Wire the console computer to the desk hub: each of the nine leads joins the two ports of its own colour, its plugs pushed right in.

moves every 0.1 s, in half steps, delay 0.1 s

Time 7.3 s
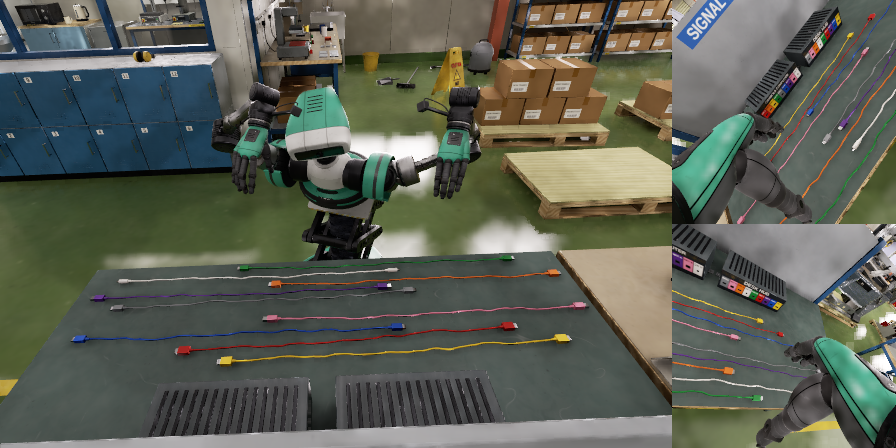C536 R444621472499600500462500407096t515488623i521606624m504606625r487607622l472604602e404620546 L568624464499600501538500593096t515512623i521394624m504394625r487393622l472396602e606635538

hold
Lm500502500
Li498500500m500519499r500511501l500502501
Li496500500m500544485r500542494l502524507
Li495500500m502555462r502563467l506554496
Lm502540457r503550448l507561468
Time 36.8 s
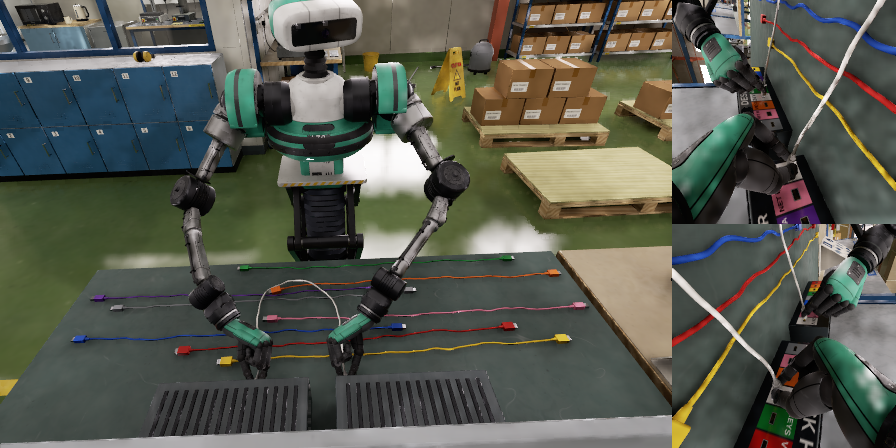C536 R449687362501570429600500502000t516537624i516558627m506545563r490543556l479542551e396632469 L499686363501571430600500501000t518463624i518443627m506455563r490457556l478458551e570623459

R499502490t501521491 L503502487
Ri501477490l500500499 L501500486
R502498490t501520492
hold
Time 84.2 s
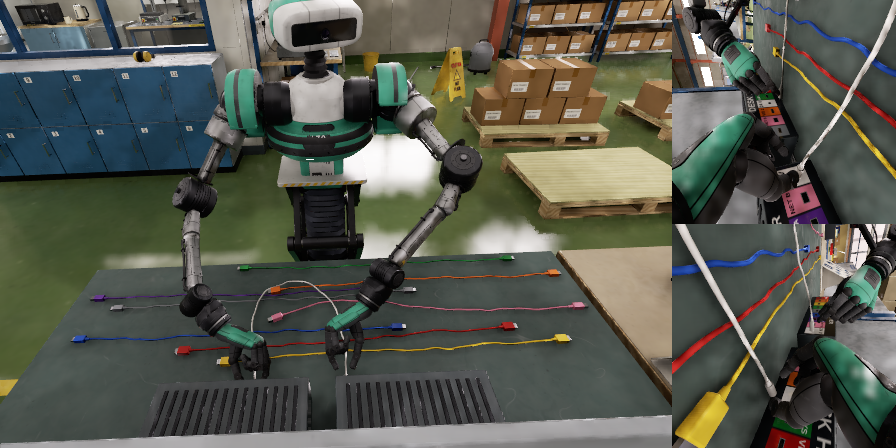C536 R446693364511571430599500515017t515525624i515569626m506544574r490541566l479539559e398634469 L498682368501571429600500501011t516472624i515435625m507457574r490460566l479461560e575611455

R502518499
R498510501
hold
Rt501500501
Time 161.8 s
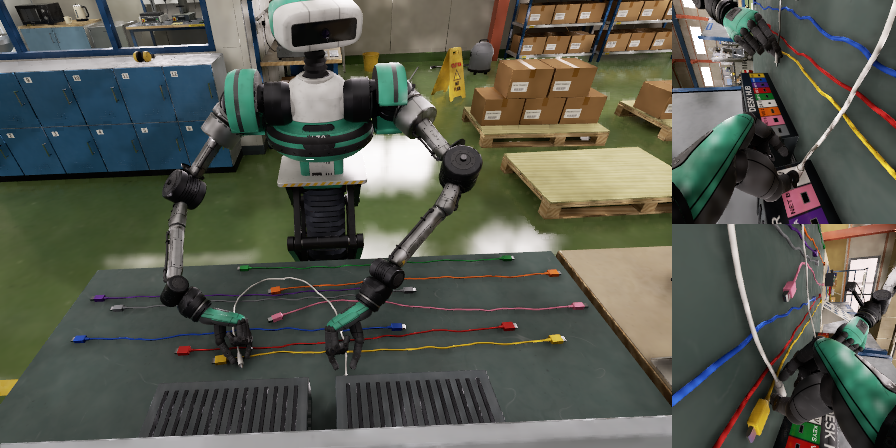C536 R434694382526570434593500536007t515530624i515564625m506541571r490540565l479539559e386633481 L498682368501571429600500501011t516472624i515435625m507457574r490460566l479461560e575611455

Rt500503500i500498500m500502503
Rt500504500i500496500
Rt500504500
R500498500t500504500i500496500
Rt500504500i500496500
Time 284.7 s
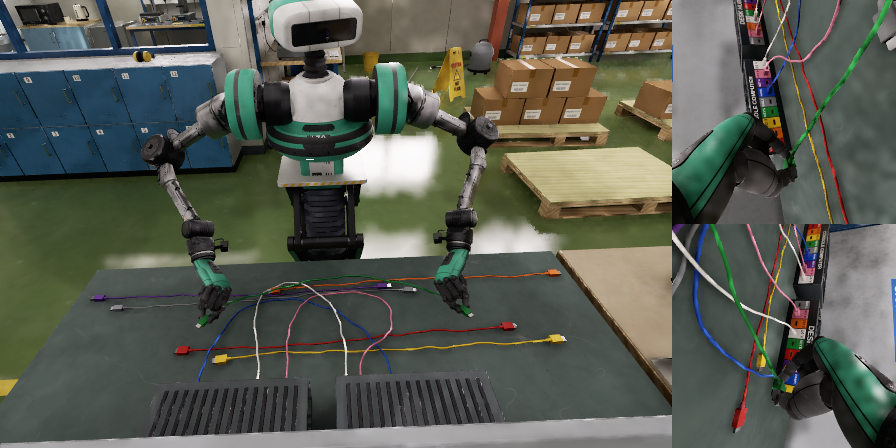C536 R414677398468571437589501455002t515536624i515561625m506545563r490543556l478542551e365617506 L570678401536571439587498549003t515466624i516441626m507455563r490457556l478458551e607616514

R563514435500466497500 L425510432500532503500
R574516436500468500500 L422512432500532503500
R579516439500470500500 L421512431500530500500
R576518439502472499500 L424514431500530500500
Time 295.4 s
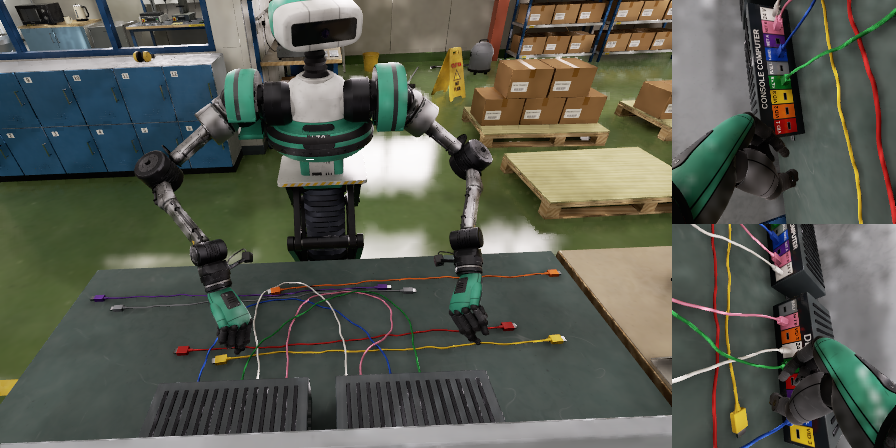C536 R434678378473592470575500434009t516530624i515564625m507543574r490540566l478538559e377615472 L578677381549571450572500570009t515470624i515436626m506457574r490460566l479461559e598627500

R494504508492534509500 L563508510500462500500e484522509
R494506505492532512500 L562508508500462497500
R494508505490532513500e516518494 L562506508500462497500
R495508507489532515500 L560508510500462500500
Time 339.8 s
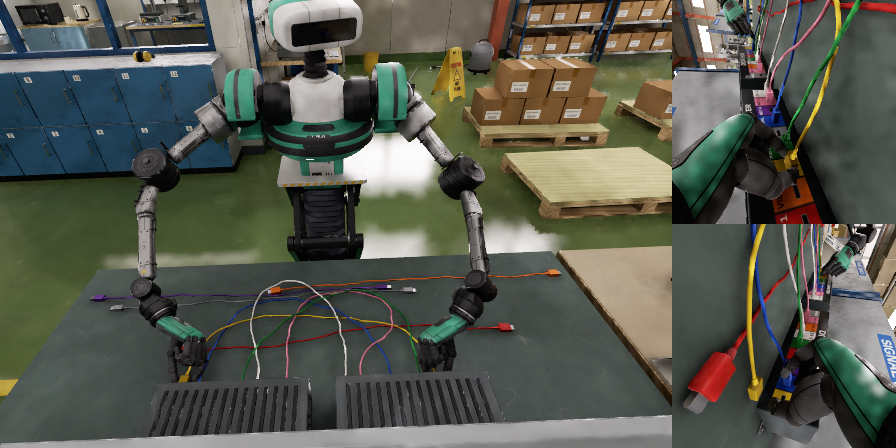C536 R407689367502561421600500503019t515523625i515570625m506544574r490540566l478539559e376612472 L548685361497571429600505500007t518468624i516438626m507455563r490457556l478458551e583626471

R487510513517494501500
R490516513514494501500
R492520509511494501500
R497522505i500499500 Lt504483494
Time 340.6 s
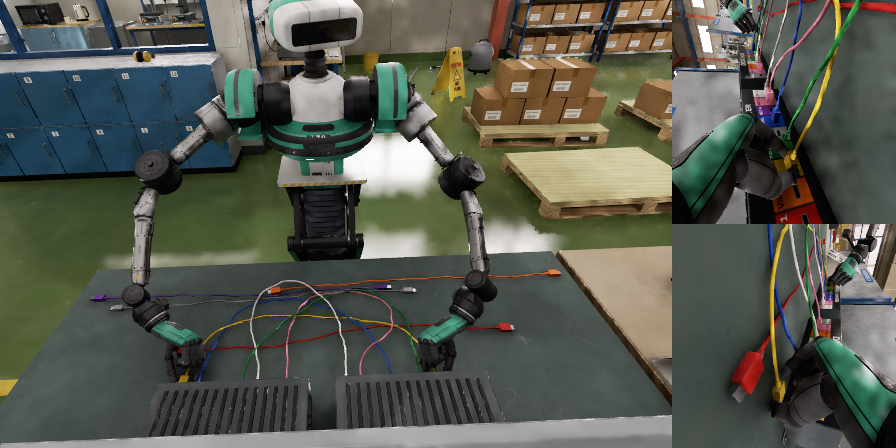C536 R405695370506570429600500508020t513522625i514572625m506544574r490540566l478539559e379613469 L548685361497571429600505500007t518468624i516438626m507455563r490457556l478458551e583626471

Ri501499500
Rt502504500i500497500
R502504499t502506500i501495500
R502502496503502500500
R502502496t502506500i501494500
R502504496500502500500t501506500i500494500
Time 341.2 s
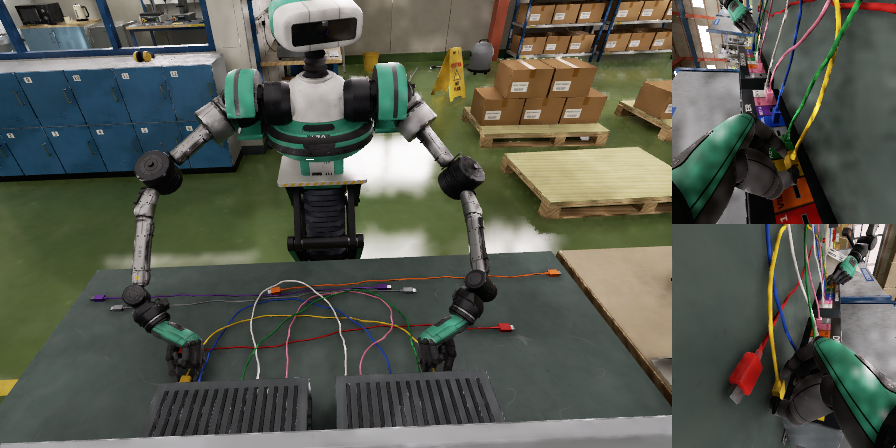C536 R405695370505571430600500507015t514527625i515569626m506544574r490540566l478539559e379613468 L548685361497571429600505500007t518468624i516438626m507455563r490457556l478458551e583626471

Ri500494500
Rt502506500i501494500
Rt502506500i501493500
Rt502504499i501494499
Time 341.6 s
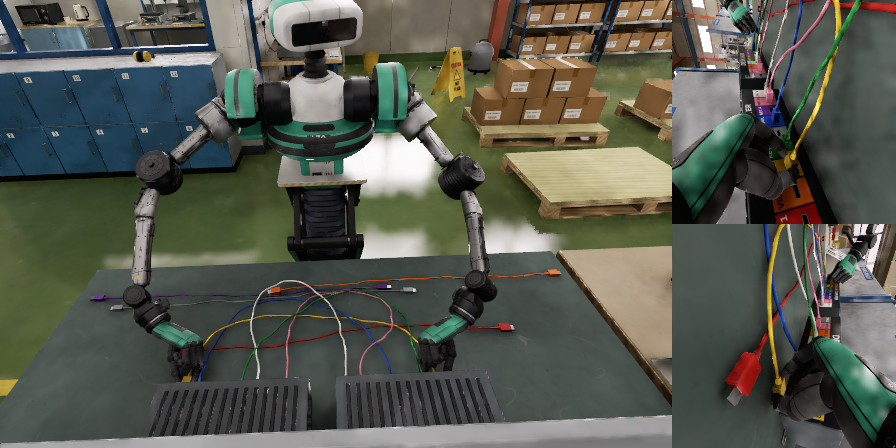C536 R406695369505570429600499507008t514531625i515565626m506544574r490540566l478539559e379613468 L548685361497571429600505500007t518468624i516438626m507455563r490457556l478458551e583626471

Rt502510496i502489496m500500498r500500498l501501499
Rt503516494i503483494m500500497r500500497l501500497
Rt502517494i503482494m500500497r500500497l501500497
Rm500500497r500500497l501500497
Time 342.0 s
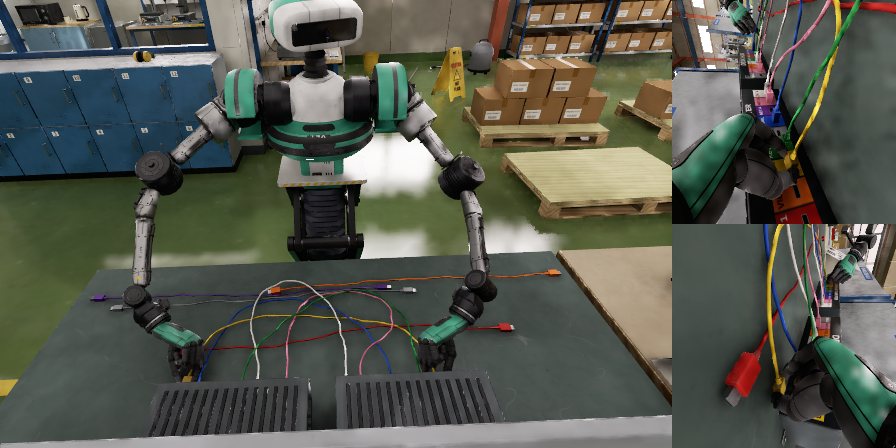C536 R406695369505570429600499507006t514533624i515564626m507544572r490540563l479539557e379613468 L548685361497571429600505500007t518468624i516438626m507455563r490457556l478458551e583626471

Rt502516495m500500497r500500497 Lt505483494i502517494
Rm500500497r500500497l500500498
R498500501t503519493i504479492m500500497r500500497l500500498
R498482501501498502500t504528488i506470487m500500497l500500498
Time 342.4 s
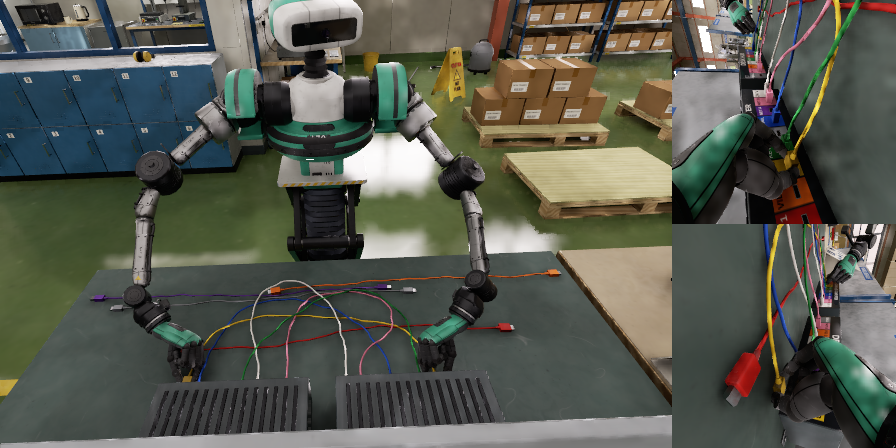C536 R406695369505571429600499507006t514533624i515563626m507544568r490540560l479539554e379613468 L548685361497571429600505500007t519468624i515438626m507455563r490457556l478458551e583626471

R501462502501496502500t504529487i506469486m500500497r500501497l500501498
R509454489500494500500t503522492i504477491m500500497l500501498
R514464483500492500500t502514496i502485495m500500497
R511480485500494500500t502513496r499501499l500501499
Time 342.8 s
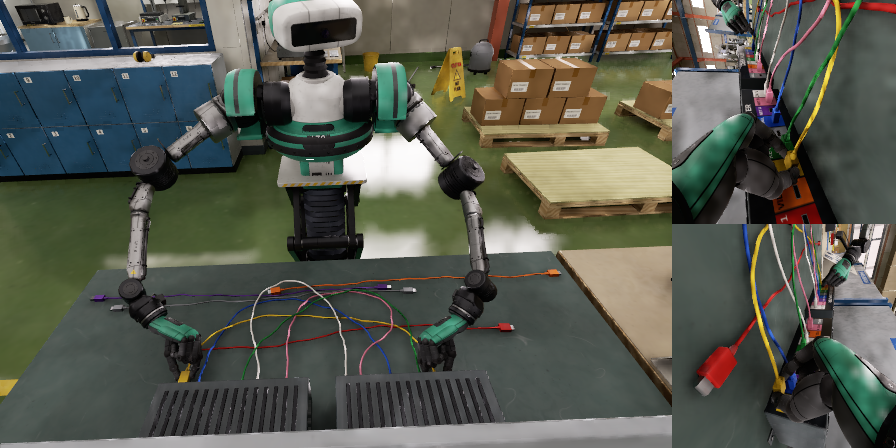C536 R407688368508571430599500510006t514533624i516563626m507544565r490541557l479540552e377609468 L548685361497571429600505500007t519468624i515438626m507455563r490457556l478458551e583626471

Rt502514496m500501498
Rr500501499l500501499
hold
R500498500
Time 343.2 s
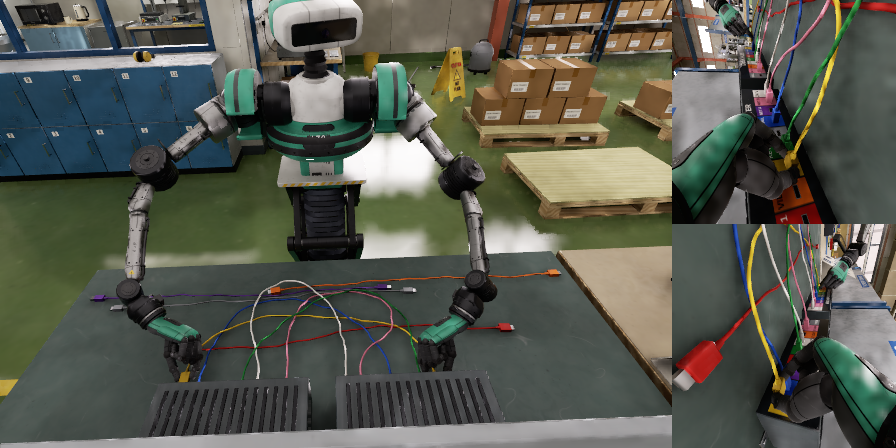C536 R408686367509571430599500512007t514532624i515563625m507545562r490542556l478541551e378608467 L548685361497571429600505500006t519468624i515438626m507455563r490457556l478458551e583626471

R500500494496502498500t503516495r499502499
R498502488495502497500
R497504487495502497500
R497502487495502497500
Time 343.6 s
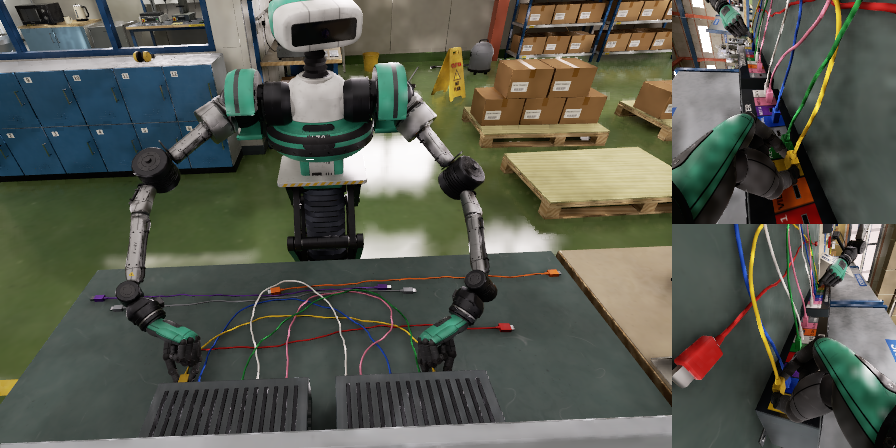C536 R407687365509569428599499511007t514532624i515563625m507545562r490543556l478542551e379610466 L548685361497571429600505500006t519468624i515438626m507455563r490457556l478458551e583626471

R499500490
R499500490
R502500490
R501500492
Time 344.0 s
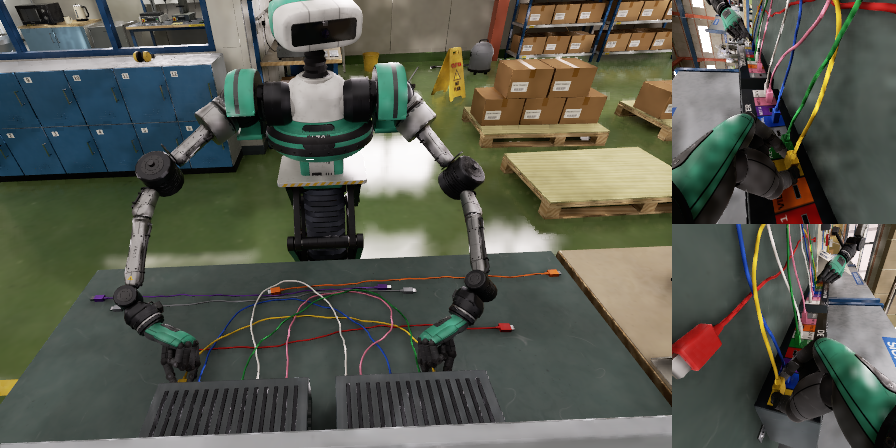C536 R407687362509568427599497510007t515532624i515563625m507545562r489543556l478542551e382611465 L548685361497571429600505500006t519468624i515438626m507455563r490457556l478458551e583626471

R499498493
R499498493
R499498490t501518494i503483494
R499500490t501521493i504480493
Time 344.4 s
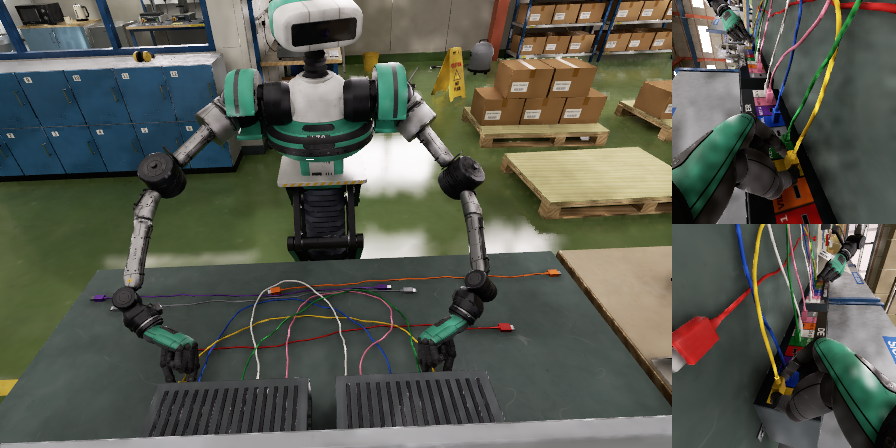C536 R407687361510568427599497511007t515532624i515563625m507545562r489543556l478542551e384612463 L548685361497571429600505500006t519468624i515438626m507455563r490457556l478458551e583626471

Rt501524491i504476491
R499498493t502527489i504473489
Rt502530487i505470487
Rt502532485i506468484
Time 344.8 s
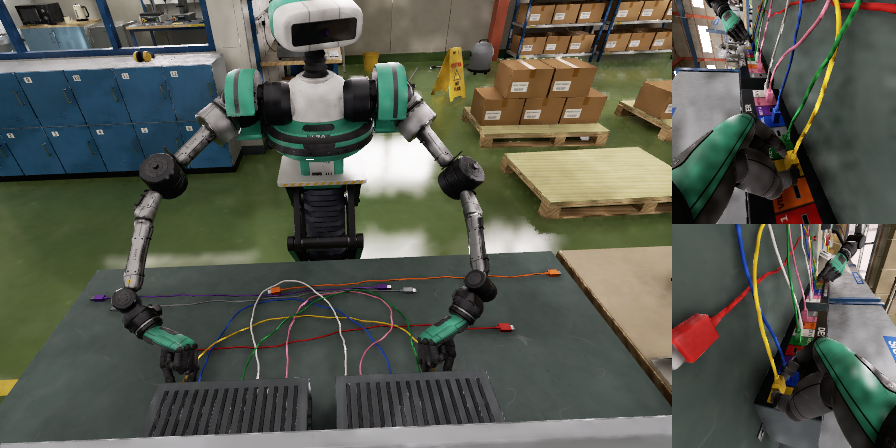C536 R407687361510568427599497511006t515533624i515563625m507545562r489543556l478542551e385612462 L548685361497570429600505500006t519468624i515438626m507455563r490457556l478458551e583626471

Rt503534484i506466483
R499498493t503535483i506464481
R501498492
R499496490
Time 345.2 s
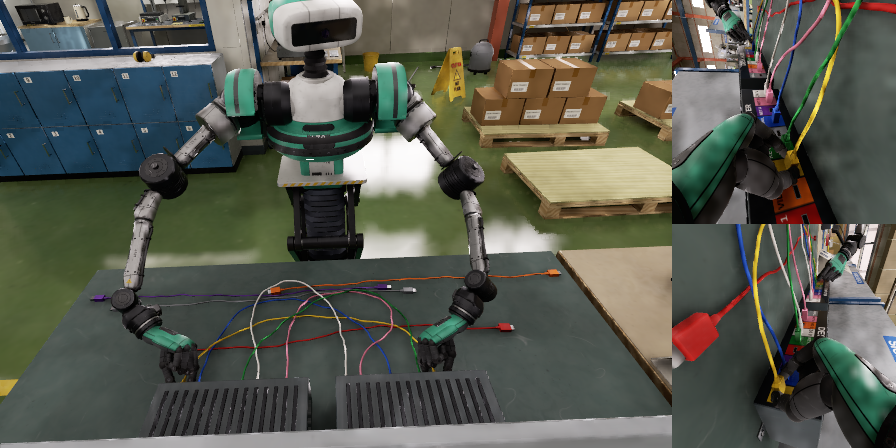C536 R407687361510568427599497511005t515534624i516563625m507545562r489543556l478542551e385612462 L548685361497570429600505500006t519468624i515438626m507455563r490457556l478458551e583626471

R501496489500498500500
R501496489
R500496487
R501498486
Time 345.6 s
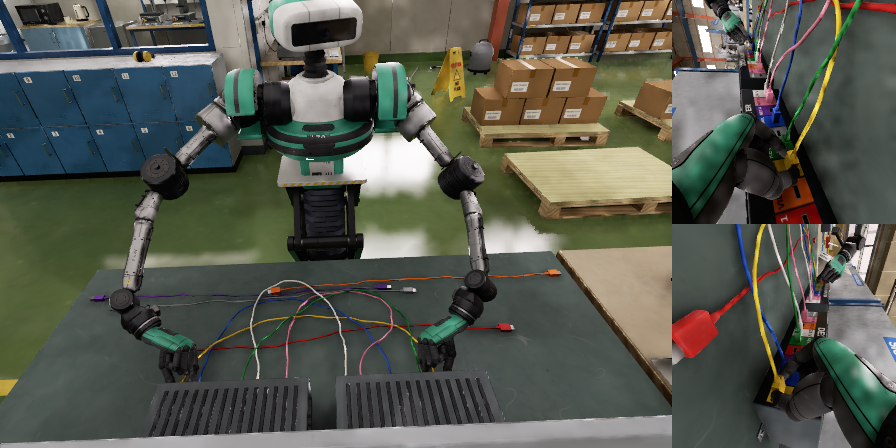C536 R407687360510568428599497512005t516534624i516563625m507545562r489543556l478542551e386612461 L548685361497570429600505500006t519468624i515438626m507455563r490457556l478458551e583626471

R501498486497500500500
hold
hold
R501496486498500501500
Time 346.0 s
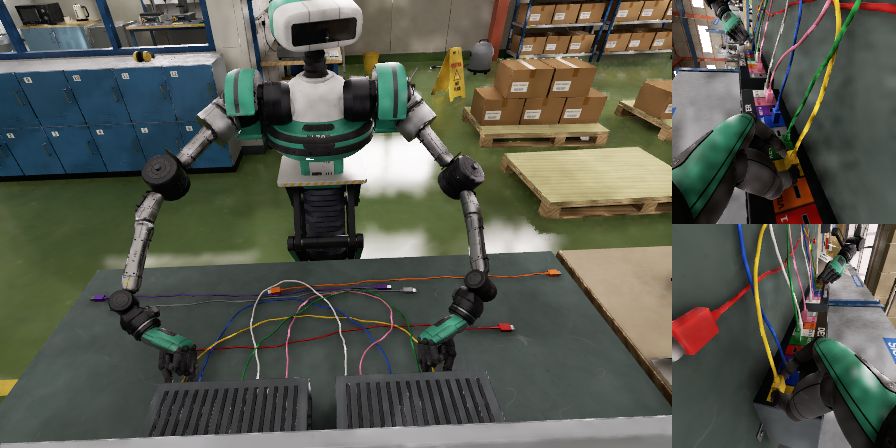C536 R407687360511568427599497513005t516534624i516563625m507545562r489543556l478542551e387613461 L548685361497570429600505500006t519468624i515438626m507455563r490457556l478458551e583626471

R503494485498498501500
R503494485498496501500t502536482i506463480
R501494483498496501500
R503494482497498503500t503536481
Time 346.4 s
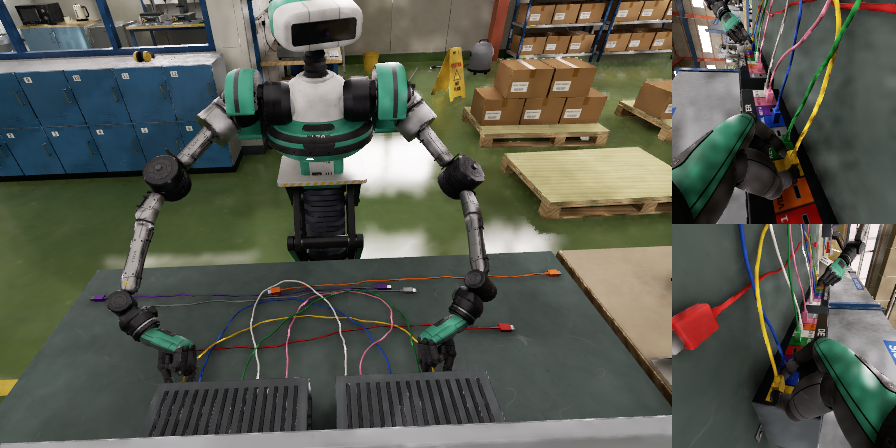C536 R407687360512568428599498516005t517534624i516563625m507545562r489543556l478542551e388613459 L548685361497570429600505500006t519468624i515438626m507455563r490457556l478458551e583626471

R503494482497498503500
R503496482498498501500
R504498483498498501500
hold
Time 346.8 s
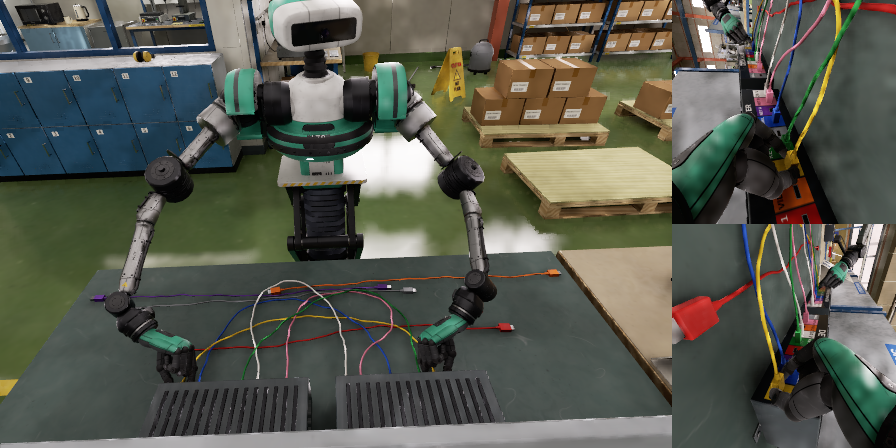C536 R407686359513568428598500518004t520536623i516564626m507545562r489543556l478542551e390613458 L548685361497570429600505500006t519468624i515438626m507455563r490457556l478458551e583626471

hold
R504496483498498501500t501533483
R505496481497496503500
R503496479497494505500 L500500500
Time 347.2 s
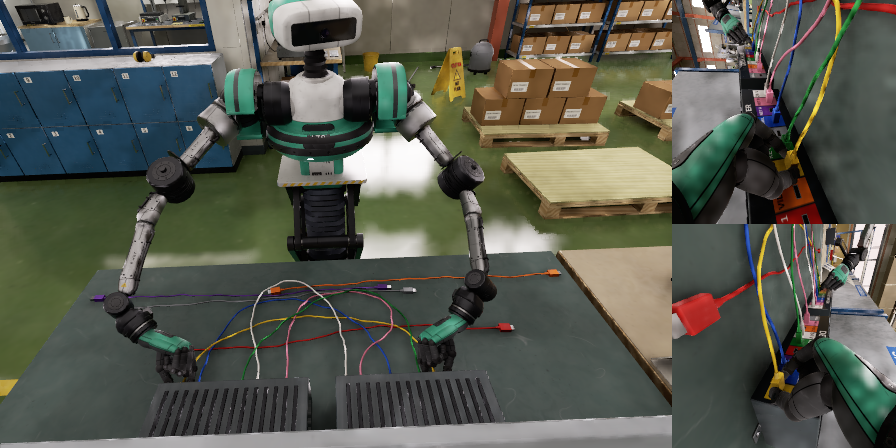C536 R407686359514568428598501520004t521536623i516565626m507545562r489543556l478542551e391613457 L548685361497570429600505500006t519468624i515438626m507455563r490457556l478458551e583626471

R503498479497494505500
R505498481498496504500
R504498483497496503500t497531485i507462481
R506498485495496504500
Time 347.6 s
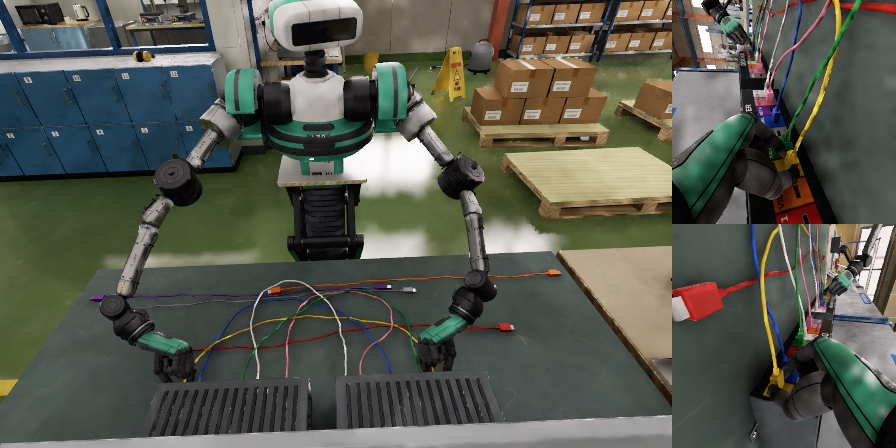C536 R407686358515569429597505525002t524538622i516565626m507545562r489543556l478542551e397613454 L548685361497570429600505500006t519468624i515438626m507455563r490457556l478458551e583626471

R507498486497496503500e543504482
Re538504483
hold
R507496486497502500500
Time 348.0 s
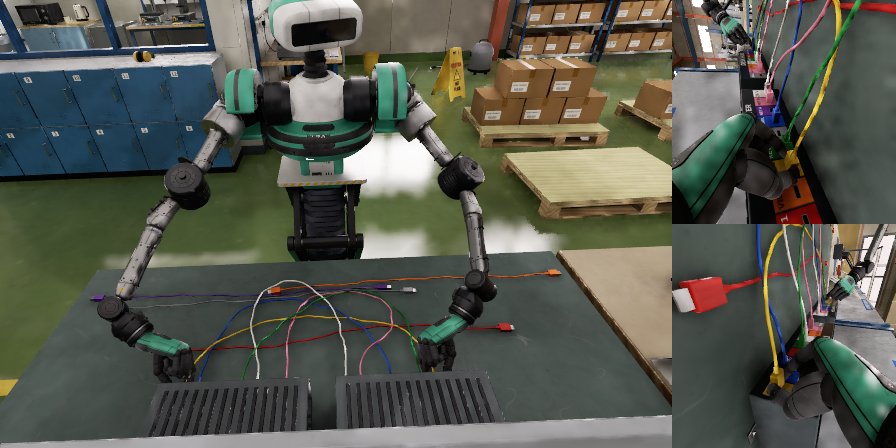C536 R407686357516568429596507528002t525539622i515566626m507545562r489543556l478542551e403614451 L548685361497570429600505500006t519468624i515438626m507455563r490457556l478458551e583626471

hold
Rt496534481i509457476
Rt497537478i510454473
R507498489497502500500t497538477i510453472
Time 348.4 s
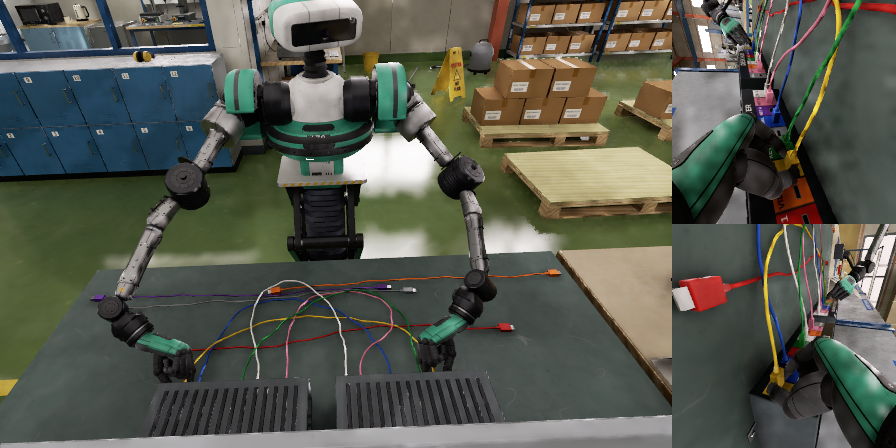C536 R407686357516568429596507528001t526540622i515566626m507545562r489543556l478542551e403614451 L548685361497570429600505500006t519468624i515438626m507455563r490457556l478458551e583626471

R507496486497502503500i511452471
R508496485497502505500
R510498487498502507500
R511498488500502506500
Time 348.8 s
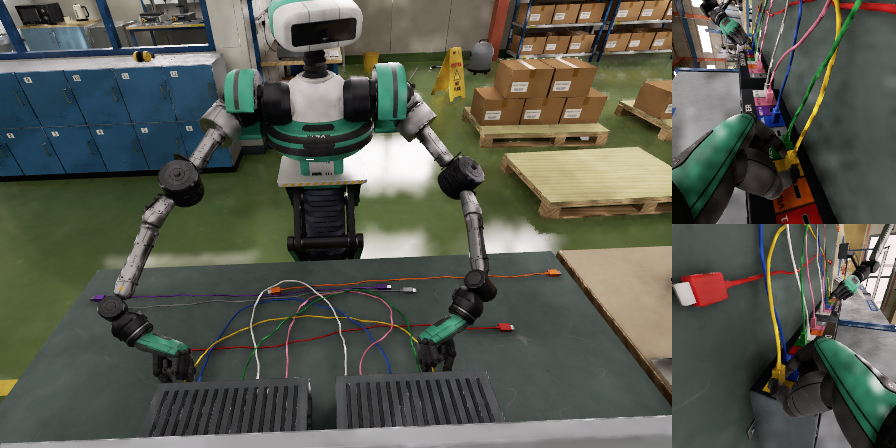C536 R406686356513568428596510528000t527544620i514570626m507545562r489543556l478542551e400613452 L548685361497570429600504500006t519468624i515438626m507455563r490457556l478458551e583626471

Rt495531480
R509498489497502500500
hold
hold
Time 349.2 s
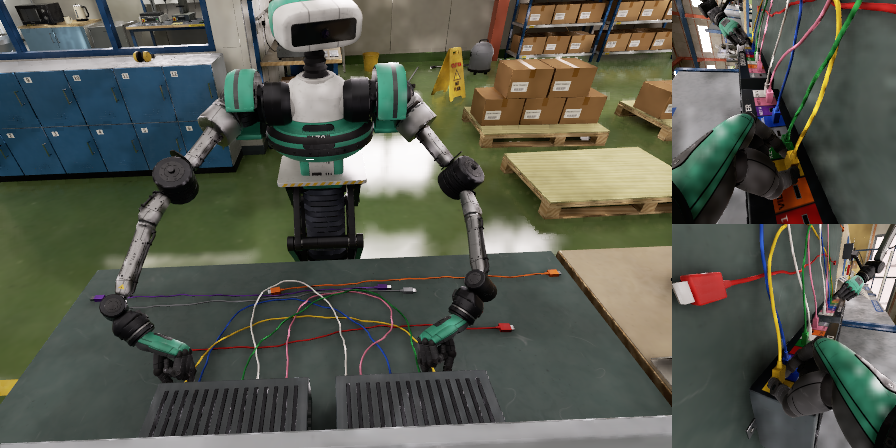C536 R406686356512569428595512528000t528545620i514570626m507545562r489543556l478542551e396611453 L548685361497570429600505500006t519468624i515438626m507455563r490457556l478458551e583626471

R506498498499504498500t494529483i511451474
R505498506499508498500t493525486i509454478
R506498513500512497500t492522489i508457481e449492530
R505498519499512496500t492521489i508459482
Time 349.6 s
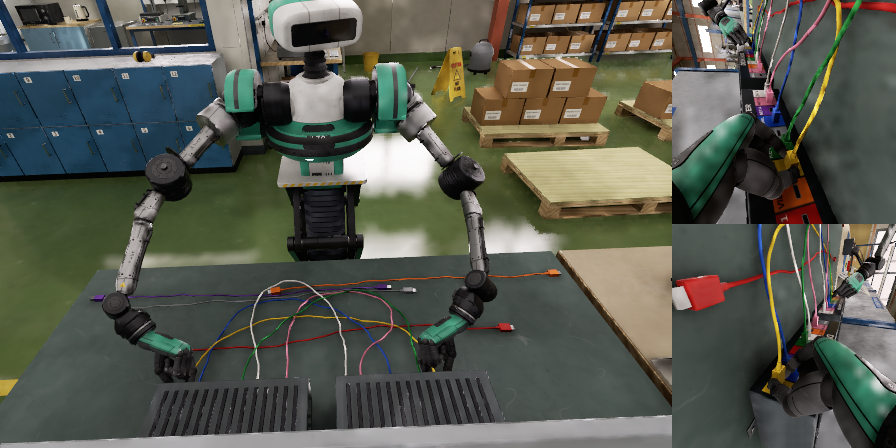C536 R406686357510569428596512524000t527544621i514569626m507545562r489543556l478542551e392609455 L548685361497571429600505500006t519468624i515438626m507455563r490457556l478458551e583626471

R505500525500514494500t493521489i507462484
R503502529500516494500t494523489i506466486
R499508533502520493500t494521490i505471489
R497514534502520493500t493514495i503479494
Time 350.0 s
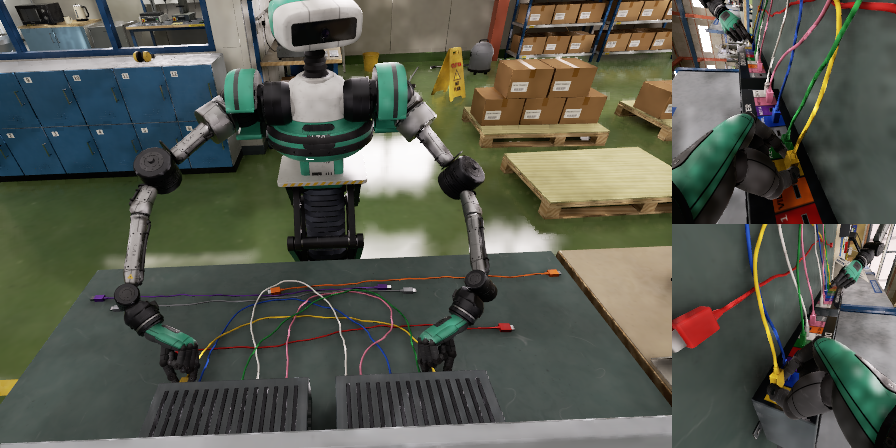C536 R407686362504569427599508513002t525538623i515566626m507545562r489543556l478542551e383608462 L548685361497571429600505500006t519468624i515438626m507455563r490457556l478458551e583626471

R494516534502520493500t493509497i500485496
R496516532502520493500t497512496
R497516531500520494500t500513495i502486496
R498518525500518494500t501513495
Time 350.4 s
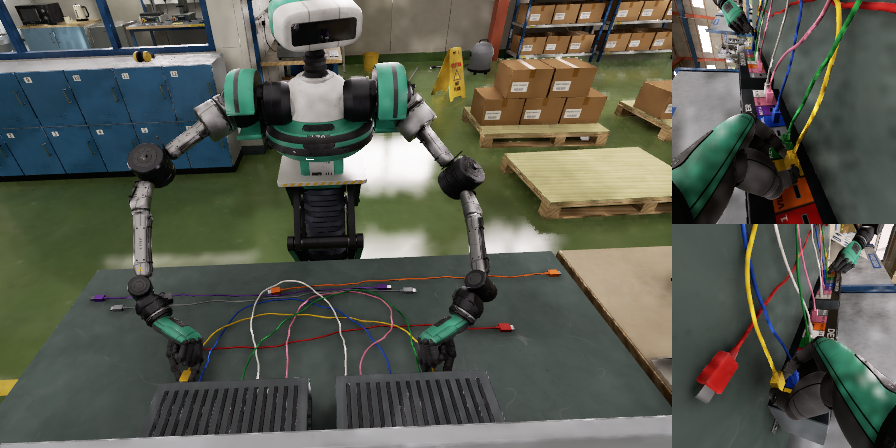C536 R406690369497570429600503498005t520536624i515566626m507545562r489543556l478542551e376608470 L548685361497571429600505500006t519468624i515438626m507455563r490457556l478458551e583626471

R499520514500514494500
R500520503500510497500
R500514500
R500506500500502500500t502514495i502485496
